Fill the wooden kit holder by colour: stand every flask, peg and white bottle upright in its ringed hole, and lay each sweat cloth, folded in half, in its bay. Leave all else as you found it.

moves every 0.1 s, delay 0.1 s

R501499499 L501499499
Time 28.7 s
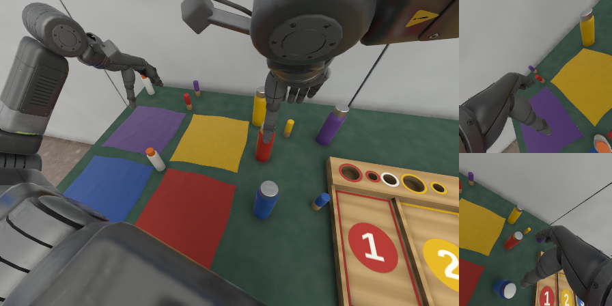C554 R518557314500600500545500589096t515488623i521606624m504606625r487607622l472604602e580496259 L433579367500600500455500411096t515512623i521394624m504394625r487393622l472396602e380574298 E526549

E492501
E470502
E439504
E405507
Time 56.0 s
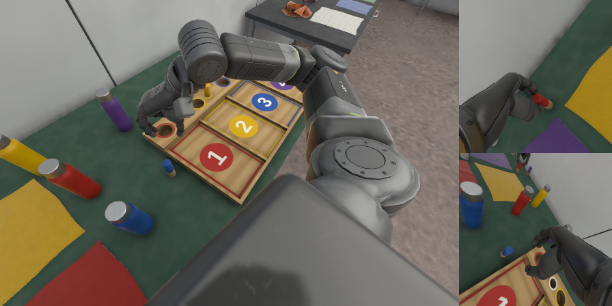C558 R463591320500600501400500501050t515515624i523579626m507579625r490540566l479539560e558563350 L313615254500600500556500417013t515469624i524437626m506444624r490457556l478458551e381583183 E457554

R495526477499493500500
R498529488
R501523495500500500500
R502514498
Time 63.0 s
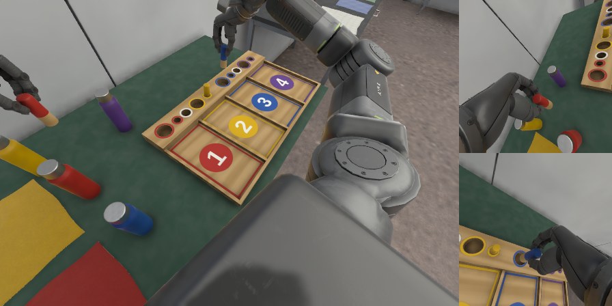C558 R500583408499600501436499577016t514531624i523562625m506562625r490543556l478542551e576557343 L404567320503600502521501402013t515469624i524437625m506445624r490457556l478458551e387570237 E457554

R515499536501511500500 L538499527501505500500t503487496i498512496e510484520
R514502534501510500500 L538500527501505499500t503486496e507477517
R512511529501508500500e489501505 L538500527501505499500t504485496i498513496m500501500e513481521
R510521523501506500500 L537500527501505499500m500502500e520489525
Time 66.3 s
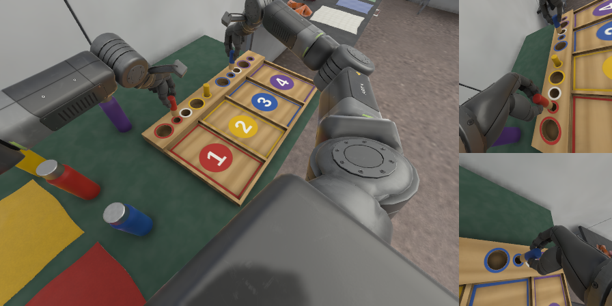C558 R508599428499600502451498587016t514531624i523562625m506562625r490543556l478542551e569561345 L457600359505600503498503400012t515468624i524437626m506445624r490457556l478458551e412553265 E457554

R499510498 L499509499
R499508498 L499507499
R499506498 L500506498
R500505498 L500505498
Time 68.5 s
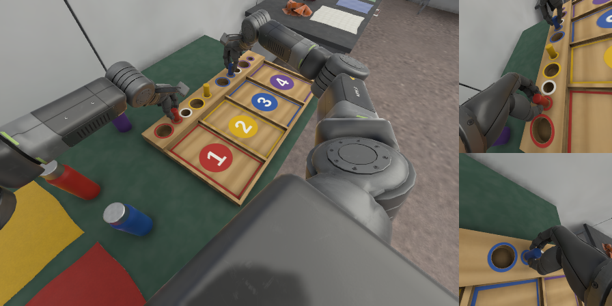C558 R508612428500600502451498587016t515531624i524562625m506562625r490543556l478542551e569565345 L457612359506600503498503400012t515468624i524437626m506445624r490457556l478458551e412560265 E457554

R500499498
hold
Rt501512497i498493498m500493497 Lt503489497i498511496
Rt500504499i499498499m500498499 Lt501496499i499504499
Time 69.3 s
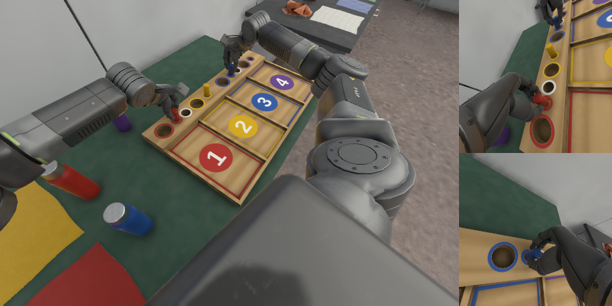C558 R508613428500600502451498587019t515529624i524563625m506563625r490543556l478542551e569565345 L457612359506600503498503400015t515470624i524435626m506445624r490457556l478458551e412560265 E457554

Rt500494500i500506500m500507500r500499501l500499501 Lt500506500i500495500m500492501r500501501l500501501
Rt500490500i500510500m500510500r500499502l500500503 Lt500510500i500491500m500485501r500500503l501503503
Rt500492500r500499505l500499504 Lm500486501r500502506l501502505
Rr500499504l501498506 Lm500490500r500501503l501501503
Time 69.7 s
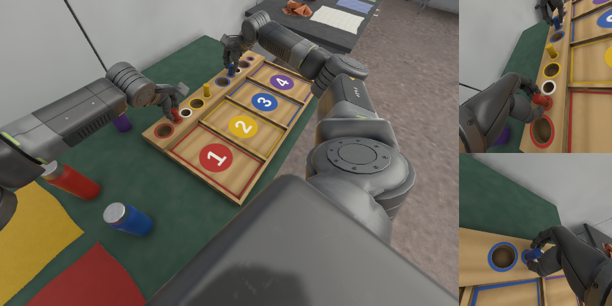C558 R508613428500600502451498587031t515524624i524569625m506570625r490542557l477541552e569565345 L457612359506600503498503400028t515475624i524430626m506436625r490458557l478459552e412560265 E457554

Rr500499507l501499503 Lr500503504l500499504
Rl501500502 Li499500499r500502504l500501504
Rr500499505l500500502
Rr500500502 Ll501501503
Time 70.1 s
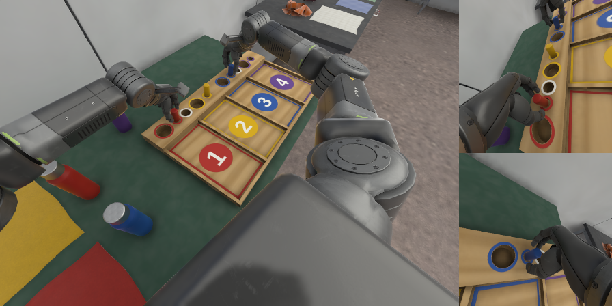C558 R508613428500600502451498587040t515519624i524574625m506574625r490541564l478540557e569565345 L457612359506600503498503400040t515481624i524425626m506426625r490460563l478460557e412560265 E457554

Lr500499501
Rl501500501 Lr500499501
hold
R500497499t500497500i500503500m500503500l501499501 Lt500503500i500497500m500496500
R500494499t500492500i500509500m500509500 L500494498t500508500i500492500m500492500
R500488498t500486500i500514500m500514500 L500487498t500507500
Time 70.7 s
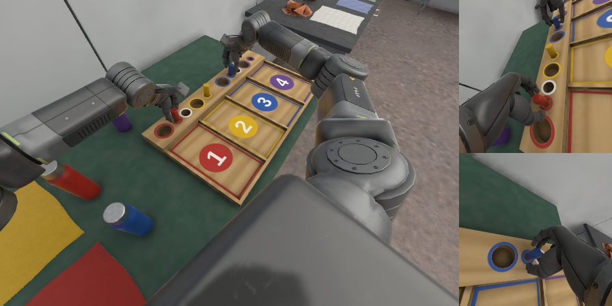C558 R508612428500600502451498587043t515518624i524576625m506576625r490540566l479539559e569565345 L457612359506600503498503400043t515482624i523424625m506424625r490460566l479461560e412560265 E457554

R500479498t501486500i500514500m500514500 L500475499e501484502
R500470498 L500464499e501478503
R500463498 L501455498e502475503
R500460497t500498500 L500451497e502475502
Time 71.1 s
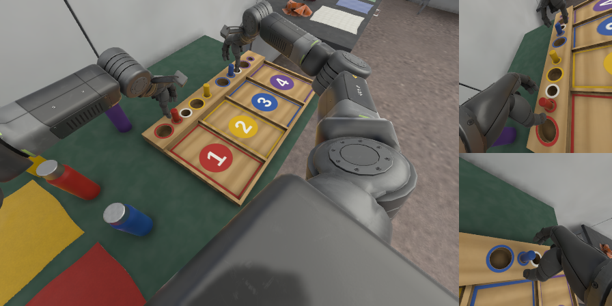C558 R508605428500600502452498587072t515504624i524590625m506590625r490540566l479539560e569563345 L457603359505600503498503400055t515488624i523418625m506418625r490460566l479461560e412554265 E457554

R498457494i500501500 L497447493e498471497
R496459489 L494451487e494465493
R493464481500497499500 L489458476e484467484
R491471472500493499500 L484467466
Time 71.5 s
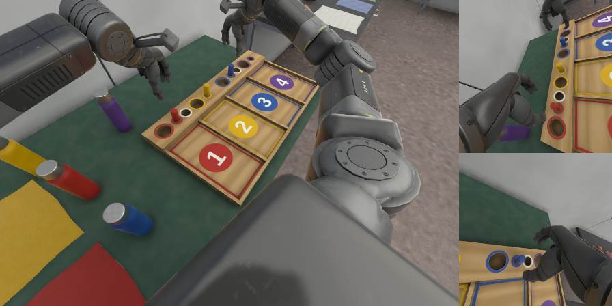C558 R507588426500600502451498587075t515502624i524592625m506591625r490540566l479539560e569558346 L456582357505600503498503400055t515488624i523418625m506418625r490460566l479461560e410542263 E457554

R488480465500489500500 L480478459499499500500
R487487462500487500500 L478488455
R486494460500486500500 L477496453499499501500
R486498459499486500500e513496494 L476499452
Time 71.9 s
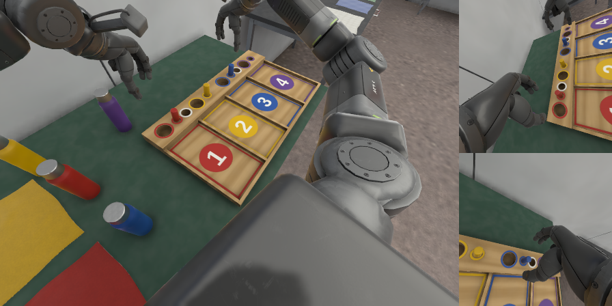C558 R503579413500600503440498580075t515502624i524592625m506591625r490540566l479539560e573556344 L448573341505600503499503400055t515488624i523418625m506418625r490460566l479461560e397535252 E457554

R486499459499486500500 L476499452
R486498459499486500500 L476499452499499500500
R486499459499486500500 L477500452
R486499460499487500500 L477500452
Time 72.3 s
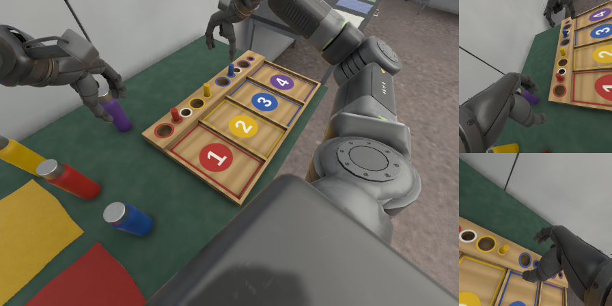C558 R496579395500600502423499564075t515502624i524592625m506591625r490540566l479539560e579555341 L436572320504600503501503400055t515488624i523418625m506418625r490460566l479461560e382536231 E457554

R486498460500487500500 L477500453499500501500
R486498459500486500500 L476500452499499501500
R486499460499486500500 L476500452
R486499460499487500500 L477500453499499500500
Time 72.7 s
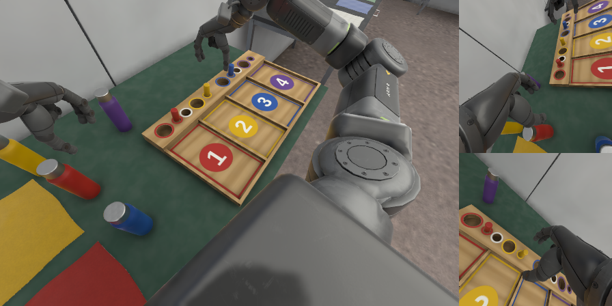C558 R490579378500600502412499548075t515502624i524592625m506591625r490540566l479539560e581555341 L427572300503600503502503400055t515488624i523418625m506418625r490460566l479461560e375539211 E457554

R486498460499486500500 L477500453e495503446
R486498460500486500500 L477499453499500501500
R486498459499486500500 L476499452499499501500
R486499459499487500500 L477500452
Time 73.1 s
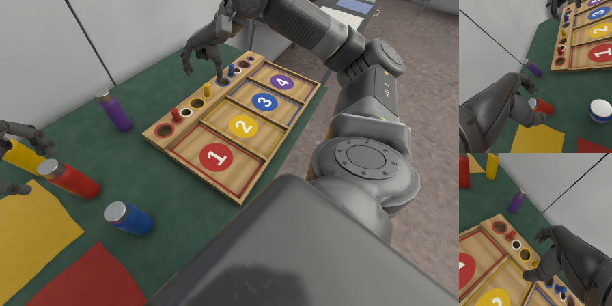C558 R484579364500600502405499531075t515502624i524592625m506591625r490540566l479539560e580556341 L418572284503600502503502400055t515488624i523418625m506418625r490460566l479461560e374541193 E457554

R486499460499487500500 L477499453
R486499460500486500500e488500506 L477499454499500501500
R486498460500486500500e485500507 L477499454499499501500
R486498460500486500500e482501508 L477499453
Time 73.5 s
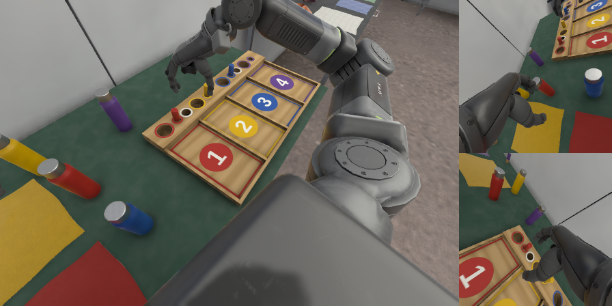C558 R478579348499600501401499512075t515502624i524592625m506591625r490540566l479539560e576556344 L408572264502600502504502400055t515488624i523418625m506418625r490460566l479461560e378545169 E457554

R486499460499487500500 L477499453499499500500
R486500460499487499500 L477499454
R486499462499487500500 L477499455499499501500
R486499461499486500500 L477500454
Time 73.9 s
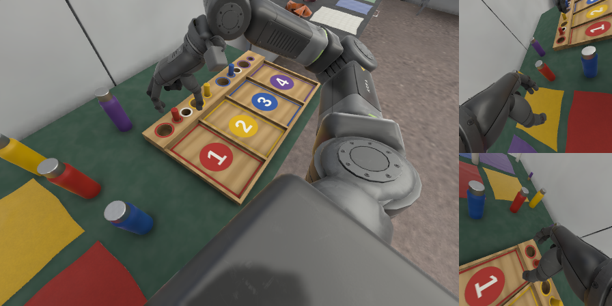C558 R472578331500600501400500492075t515502624i524592625m506591625r490540566l479539560e567557348 L398572245501600501505501400055t515488624i523418625m506418625r490460566l479461560e390548147 E457554

R487499461500486500500 L477500455
R486499461500486500500 L477502454499499500500e534510472
R486499461499487500500 L478508456499499501500
R486499461499487500500 L479517460499499501500
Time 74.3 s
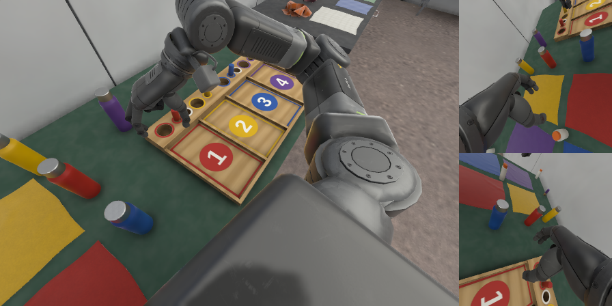C558 R465578312500600501405500470075t515502624i524592625m506591625r490540566l479539560e551559352 L387573223500600501506501400055t515488624i523418625m506418625r490460566l479461560e409553129 E457554

R486499462500486500500 L483529468
R486499462500486500500 L488539477
R486500463499487500500e460498499 L494540487e517503492
R486500462499487500500 L497538495e510503496
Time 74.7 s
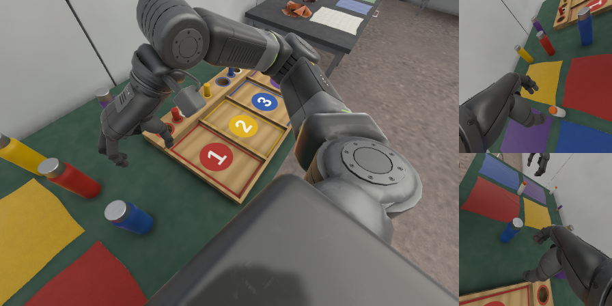C558 R460578298500600501411500454075t515502624i524592625m506591625r490540566l479539560e538560353 L380584211500600500507500400055t515488624i523418625m506418625r490460566l479461560e419554124 E457554

R485501462499487500500 L499527500
R484503464499489500500 L500516501
R484506469499494500500 L501507501
R486507474
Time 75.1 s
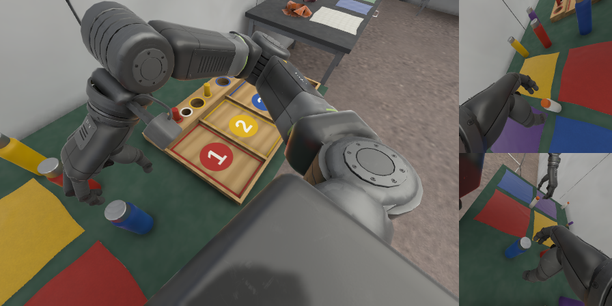C558 R453579282501600500421501439075t515502624i524592625m506591625r490540566l479539560e520559351 L380596210500600500507500400055t515488624i523418625m506418625r490460566l479461560e422555122 E457554

R490506483500500501500
R493504490
hold
hold
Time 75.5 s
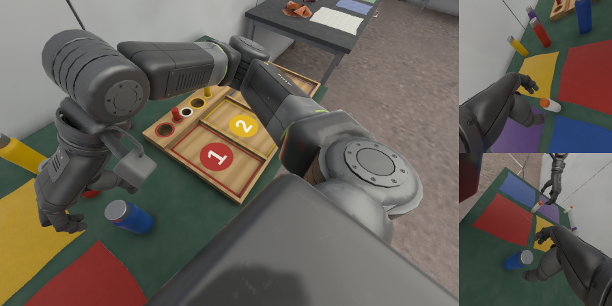C558 R448581273500600500422500437075t515502624i524592625m506591625r490540566l479539560e510560348 L380597210500600500507500400055t515488624i523418625m506418625r490460566l479461560e422554122 E457554

R501500501
hold
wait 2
R501500502
R501500503 L501499503
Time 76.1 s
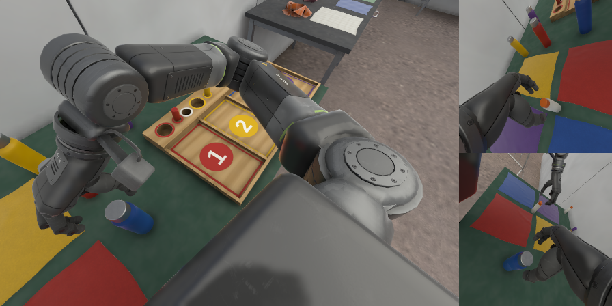C558 R448582273500600500422500437075t515502624i524592625m506591625r490540566l479539560e510560348 L380597210500600500507500400055t515488624i523418625m506418625r490460566l479461560e422554122 E457554

R501500503
hold
hold
Rt500501500i500498500m500499500 L500500501t500498500i500501500
R501501501t500506500i500493500m500494500 L500502501t500494500i500505500m500505500
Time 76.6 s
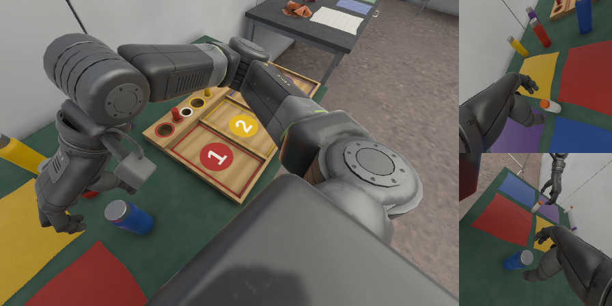C558 R448582273500600500422500437075t515502624i524592625m506591625r490540566l479539560e510560348 L380597210500600500507500400055t515488624i523418625m506418625r490460566l479461560e421554122 E457554

R501504501t500512500i500488500m500488500 L501505501
R500508501t500502500i500498500m500499500 L501509501t500495500i500505500
R500511501t500507500i500496500m500497500r500500499l500500499 L501514501t500499500i500500501m501500500
R501512501t500502500i500497500m500497500r500500501l501500500 L500516501t501493499i500503500m500503499r500500499l500500499
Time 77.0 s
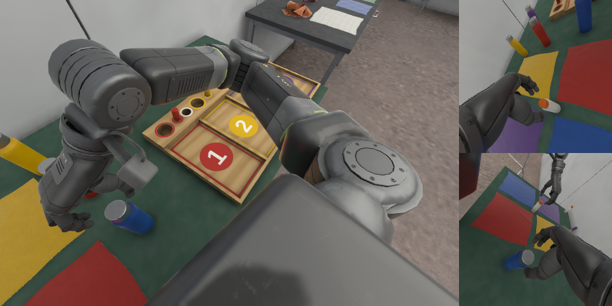C558 R448584273500600500422500437058t515510624i524583625m506583625r490540566l479539560e511561348 L380599210500600500507500400045t515483624i523422625m506423625r490460566l479461560e422554122 E457554

R501512501t500504500m500495500l501500500 L500517501t500499500i500501500m500501500r500500501
R501512501t500500499i500499500m500499500r500500501l500500501 L501517501t501493499i500504499m500504499r500500499
R501512501t500508499i499496500m500497499r500500499l500500499 L501516501t500503500i500501500m500500501r500500501l500500501
R501509501t500501500i500499500m500498500r500500499l499500500 L501512501
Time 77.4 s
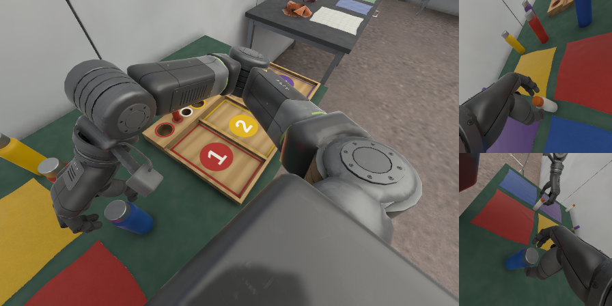C558 R448589273500600500422500437054t515512624i524580625m506581625r490540567l479539560e512565348 L380607211500600500507500400040t515479624i523424625m506424625r490460566l479461559e421553122 E457554

R500505501t500504500i500497500m500497500l500500499 L501507501m500499501
R500502501t500498500i500501500m500500501l500500501
Rt500499500i500501500
hold
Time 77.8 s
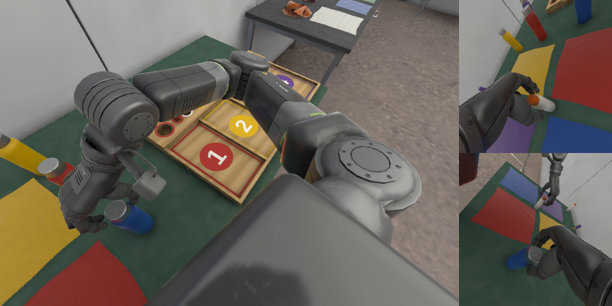C558 R448592274500600500422500437048t515516624i524578625m506579625r490540566l478539559e513567348 L380611211500600500507500400042t515482624i523425625m506424625r490460566l478461560e421553123 E457554

hold
Rt500503500i500497500m500496499 Lt500498500i500502500m500503500
Rt500505500i500495500m500494499 Lt500496500i500504500m500505500
Li500504500m500505500
Rt500504500i500495500m500495500 Lt500496500i500504500m500505500
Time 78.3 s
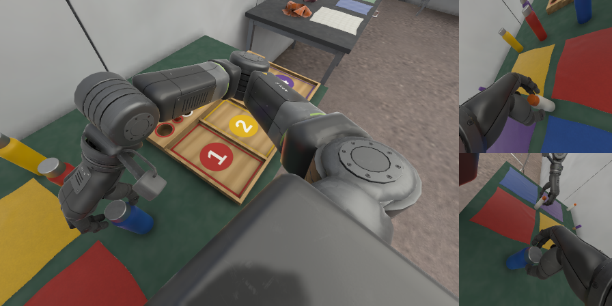C558 R448592274500600500422500437043t515517624i524576625m506575625r490540566l478539560e513567348 L380611211500600500507500400037t515479624i523428625m506428625r490460566l478461560e421553123 E457554

Rt500504500i500495500m500496500 Li500504500m500505500
Ri500495500m500496500 Lt500497500i500504500m500505500
Rt500503500i500495500m500495500 Lt500497500i500504500m500505500
Rt500501500i500499500m500499500 Li500504500m500505500
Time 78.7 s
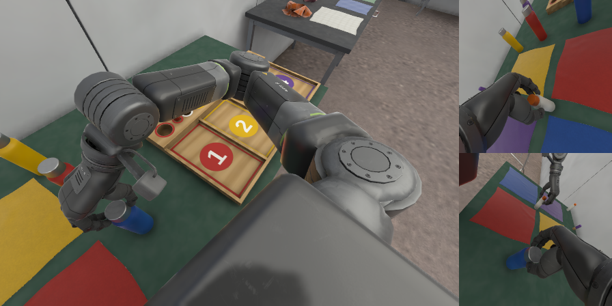C558 R448592274500600500422500437035t515520624i524570625m506571625r490540566l478539560e513567348 L380611211500600500507500400028t515476624i523433625m506434626r490460566l478461560e421553123 E457554

Rt501510498i499496499m500497499r500500499l501500498 Lt500502500i500504500m500500499
Rt501520495i499492498m500493497r500500497l501500497 Lt500496500i500501500m500503499l500500499
Rt502526493i499488497m500489496 Lt501485497i499504499m500506498r500500498l501500498
Rr500500497l501500497 Lt502476493i499508497m500511496r500500497l501500497
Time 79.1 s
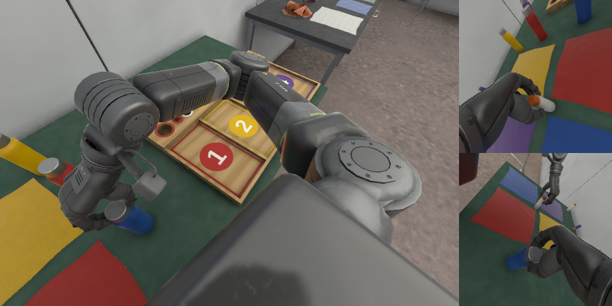C558 R448592274500600500422500437033t515522624i524570625m506570625r490540564l479539558e513567348 L380611211500600500507500400027t515477624i524435625m506435625r490460566l478461560e421553122 E457554

Ri498487497m500487496r500500497 Lt501482495i499507497m500509496
Rl501501498 Lt501482495i499510497m499511496r500500497l501500497
Rt502524493r500500497l500500498 Lm499512496r500500497
Rt502525493l500500498 Lt501481495l501500498
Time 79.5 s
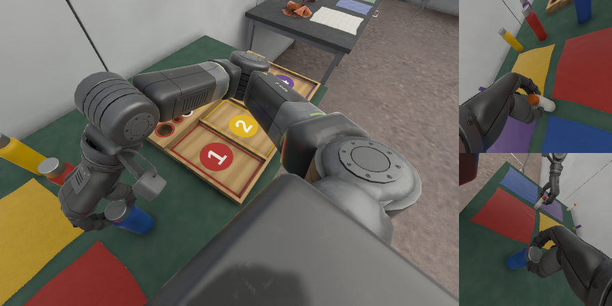C558 R448592274500600500422500437032t515523624i524569625m507570625r490540561l479540555e513567348 L380611211500600500507500400024t516474624i524435625m506435625r490460563l479461556e421553122 E457554

Lr500500497l500500498
Rr500501498l500501498 L500498501t501479494l500500498
R501495501 L500494501m500512495r500499497l500500498
R501489501 L500488501i498510497l500499498e501505500
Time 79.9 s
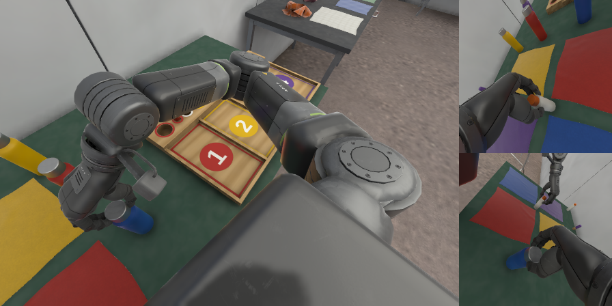C558 R448592274500600500422500437032t515523624i524569625m507570625r490540558l479540553e513567348 L380610211500600500507500400024t516474624i524435625m506436626r490460560l479461554e421553123 E457554

R500478501r500501498l500501499 L501478501t501478493r500499498
R500468501 L501468501t501477493
R502460503 L501460501t502475492i499512497m499514494r499499499l500499499
R505457508r499502499l500501499 L501455501
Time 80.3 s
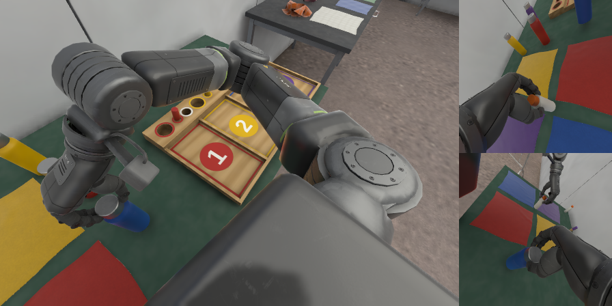C558 R448582274500600500422500437032t515523624i524569625m507570625r490541556l478541552e511562348 L380600211500600500507500400024t516474624i523435625m506436626r490459557l479460552e422554122 E457554

R509462518500503500500 L503454503r500499499l500499499
R514470528500507500500 L504454507r500499499l500499499e486503506
R517481536500511500500 L507456514
R519490540500514499500 L510459521
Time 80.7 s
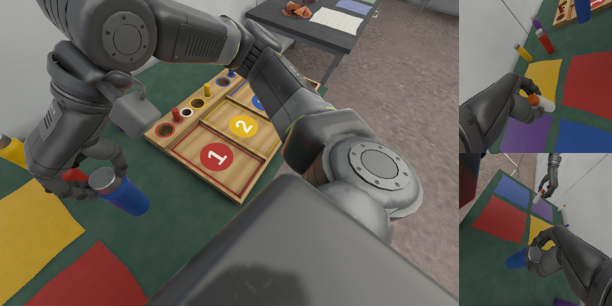C558 R452568282499600500418500443032t515523624i524569625m507570625r490543556l478542551e516554351 L381582213499600500507500400023t516474624i524436625m505436625r490458556l478458551e419555124 E457554

R520498541499514499500 L515468528
R520498542500514500500 L518474534
R520499542500514500500 L520484538500499500500
R520498541500514500500 L521491540
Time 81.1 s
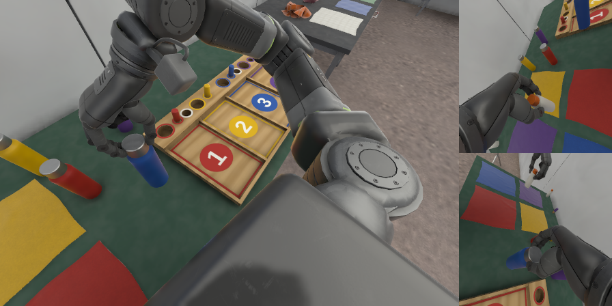C558 R460568299500600500408500461032t515523624i524569625m507570625r490543556l478542551e534554353 L387570224499600500507500400023t516474624i524436625m505436625r490458556l478458551e407553131 E457554

R520499541500514499500 L522496541
R520499540500514499500 L522499541
R520499541501514500500 L522500541500499500500
R520498541501514500500 L522500541
